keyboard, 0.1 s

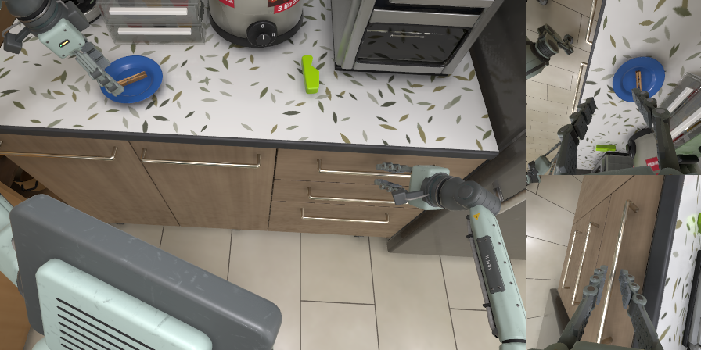R 306 734 368, -32 76 57, 4 -59 81, 24. L -305 550 501, 24 96 14, -51 0 86, 70. Camera 847, 2 89 45, 100 -2 0

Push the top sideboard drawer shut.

R> d6 r13 s14
